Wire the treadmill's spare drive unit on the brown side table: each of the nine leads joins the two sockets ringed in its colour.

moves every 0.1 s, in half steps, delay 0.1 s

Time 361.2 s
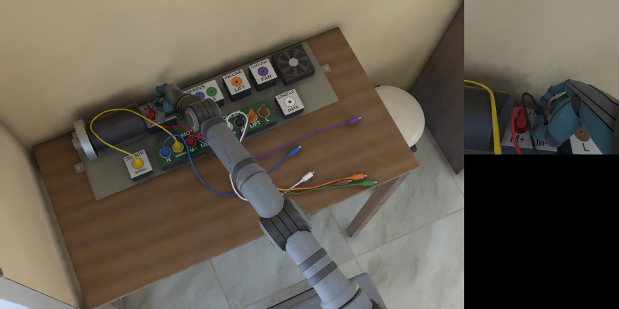C570 R448840407444582493491502600001t513528590i518547592m505536554e523794319

R506484499495518525500i500489493m500501499
R508488497493522533500
R509490495493524535500
R511492494493524535500
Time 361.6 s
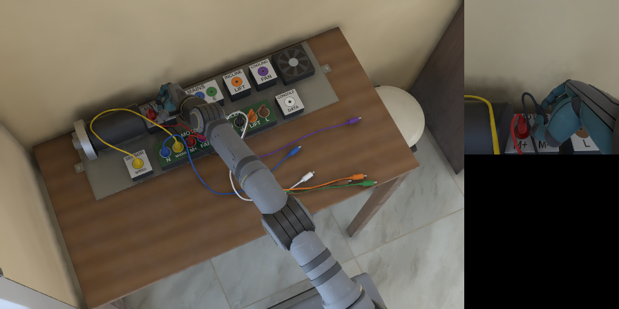C570 R448837407431572498501504600002t513528590i515548591m505537553e524785318

R511492494494522531500
R507494495495514521500
hold
hold
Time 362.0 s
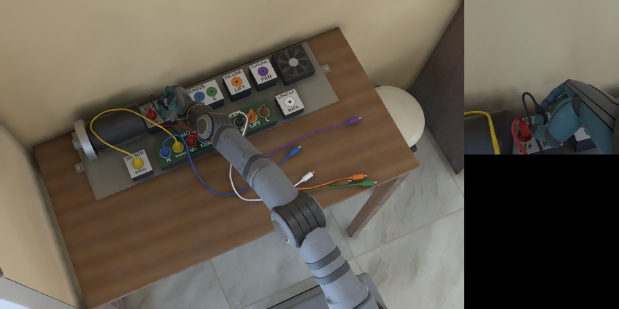C570 R449836406421562503510508599002t513528590i515548591m505537553e528780319

hold
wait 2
R500510500509500505500
R498514498516500510500
R500514500516502510500t501511494
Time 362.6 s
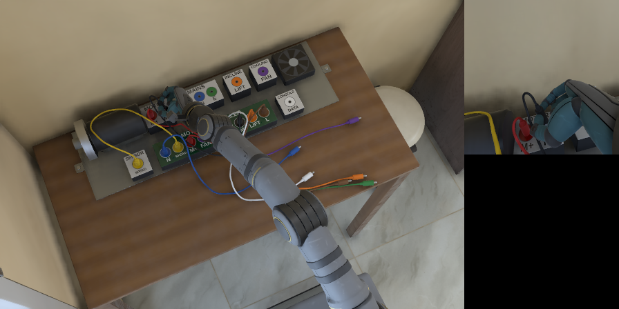C570 R449838406420559506510504599002t513528590i515548591m505537553e531781321

R500508502
R500508500505500503500t503513494i502488493
R500510500
R504508499
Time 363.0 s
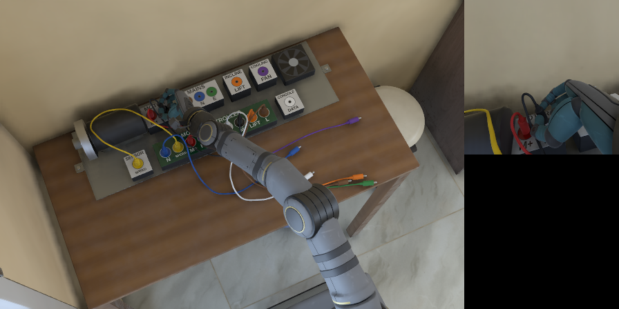C570 R449839406418557508510501599001t513529590i517547592m505537553e535783324

R506506499
R508504499
R508506501
R508504501
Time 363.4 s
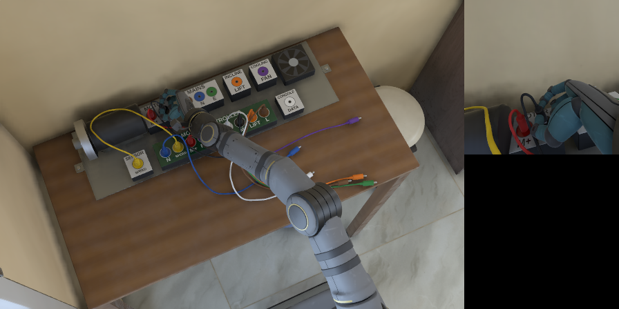C570 R449840406418557508510501599001t513528590i518547592m505537553e536783324

hold
hold
hold
R502502502504500499500t503515492i500486491
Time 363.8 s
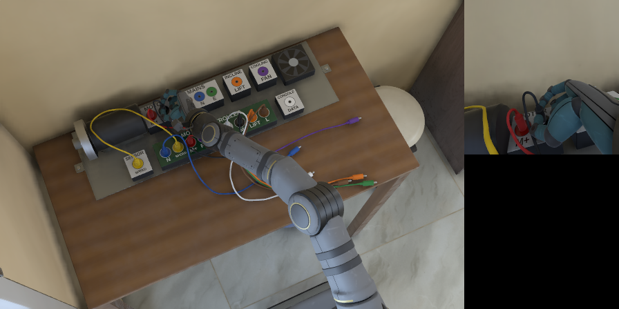C570 R450840406418557508510501599001t514528590i518547592m505537553e537783325

R502504502506500499500t503519489i501482488e516510510
R502506502510500499500t504520488i502482487
R504510501510500499500i503481486
R504512501512500498500
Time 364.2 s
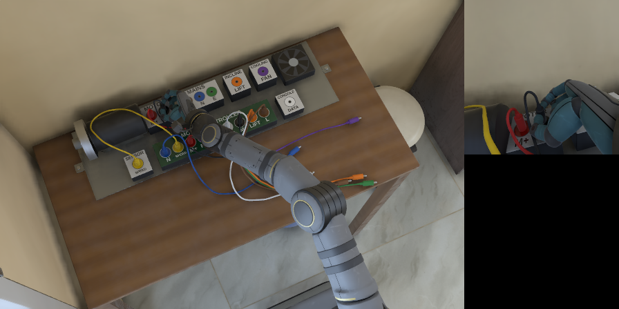C570 R450841406419557511510495599002t515528590i516548592m505537553e539785326

R504514499512500498500
R502514500512500498500
R502516498512500500500
R502518498512500500500
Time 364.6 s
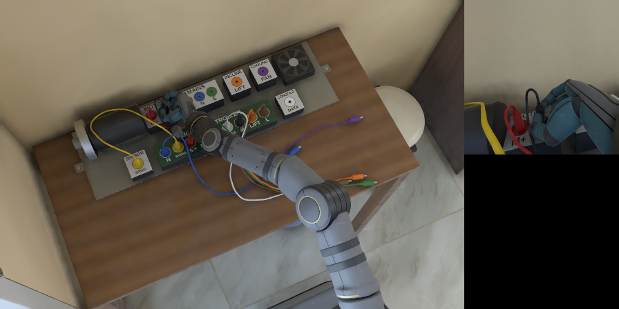C570 R450841406419557515510489599002t517528590i516548592m505537553e541787328

R500520500510500499500
R500520502506498499500
hold
R501512504
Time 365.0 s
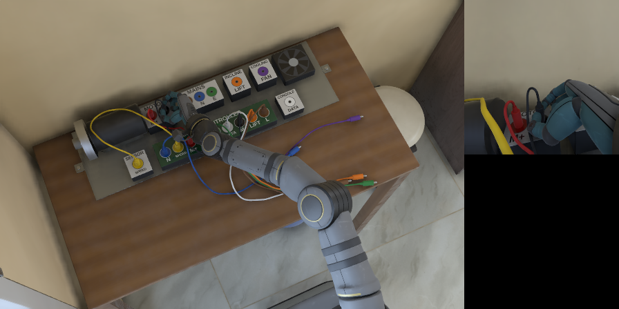C570 R450842407419557517510485598001t518529590i516548592m505537553e542789328

hold
hold
hold
hold
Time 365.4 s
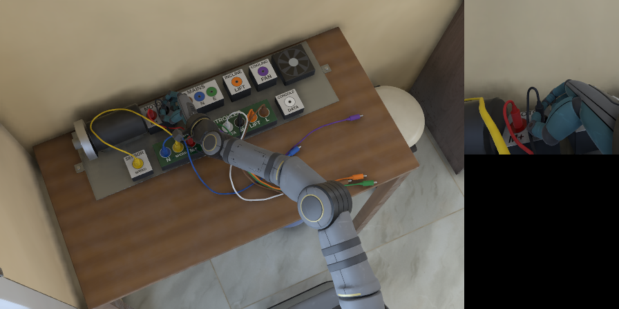C570 R450843407419557517509485598001t518529590i515548592m505537553e542789328

hold
hold
hold
hold
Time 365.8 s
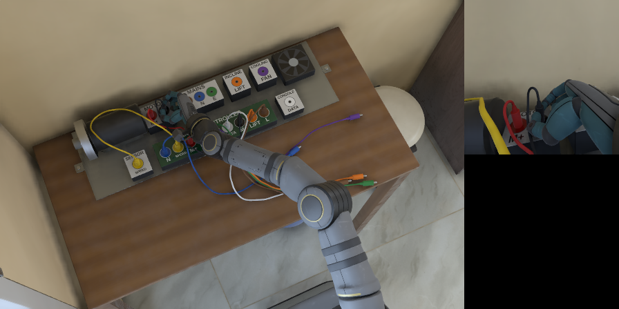C570 R450843407419557517509485598001t518529590i515548592m505537553e542789328

hold
hold
hold
hold
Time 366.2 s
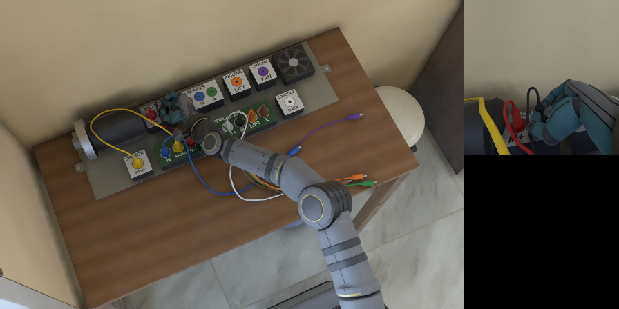C570 R450843407419557517509485598001t518529590i515548592m505537553e542789329

hold
hold
hold
hold
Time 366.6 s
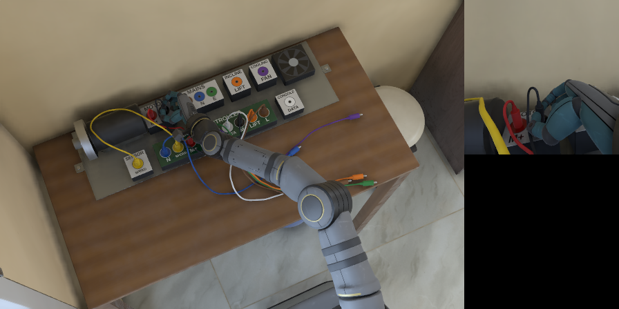C570 R450843407419557517509485598001t518529590i515548592m505537553e542790329

hold
hold
R500502498496502501500t499519488i504482487
R499494496490502501500t498512493i502489493m500500502
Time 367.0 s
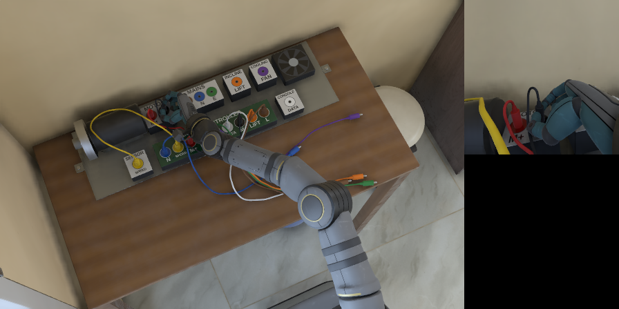C570 R450843407419557517510485598001t518529590i515548592m505537553e542789328

R499492496488500502500t497501499i500501498m500500505
R502488498486500504500t497495501i499508500m500501507
R510474499t498494501i498508500m500500505
R520454497496500501500t498494500i498507500m500500504
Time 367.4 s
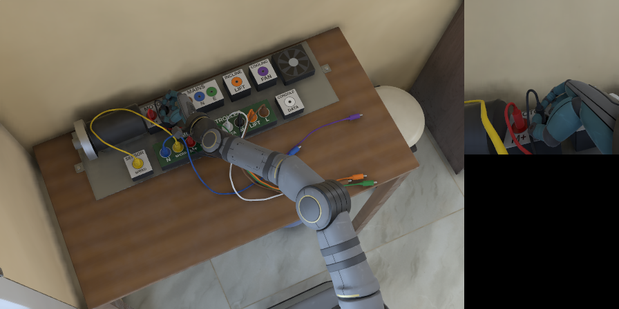C570 R451840406419557513510492599010t515524591i515555592m505537560e541786327

R531432493501502494500t499497499i499503500m500499503
R543418492504504487500t500500499i499500500
R556414482507510477500i500499500
R571418474509514466500
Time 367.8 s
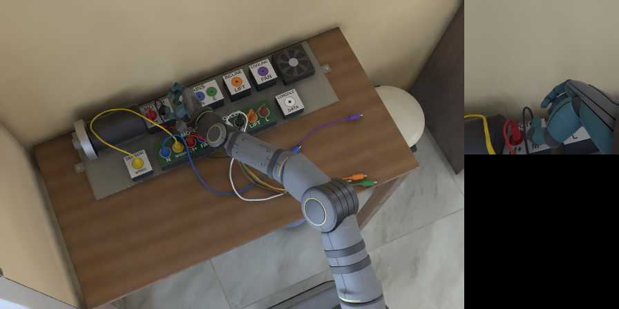C570 R456829405423561515512490599011t515523590i514556592m505537562e542772322

R588436465510518460500
R603456459510520458500
R615478455508522456500e488422405
R617490453506520455500
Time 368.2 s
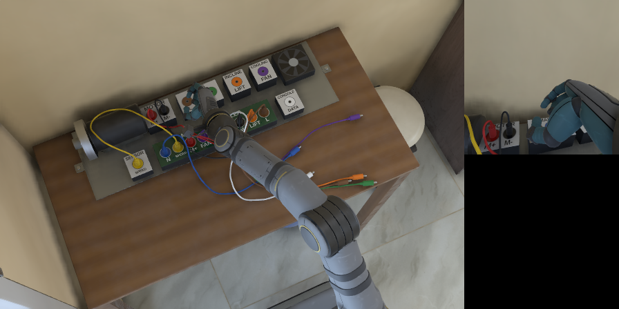C570 R475821398443577528519479596011t515523590i514556592m505537562e539755306

R618496451501518453500
R616500449499516452500
R616502449495514450500
R614502449493510449500
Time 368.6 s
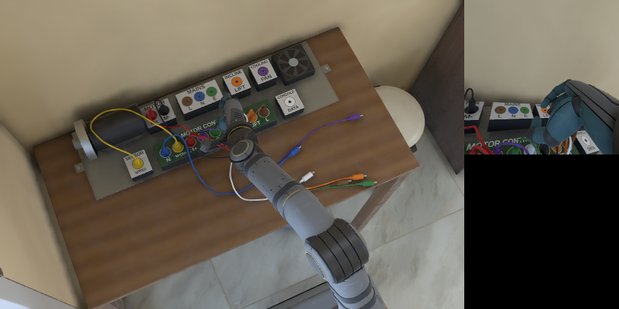C570 R492821391465588532522474594011t515523590i514556592m505537562e541747294

R614502451491506449500
R612502452489504449500
R612502452487500449500
R612502450485498450500
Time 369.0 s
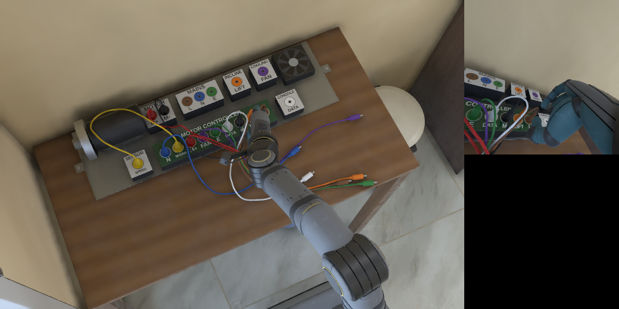C570 R512821383492596528517473595011t515523590i514556592m505537562e548742287

R612500450483496452500
R612500452483494452500
R612500452483492452500
R613502454483490452500
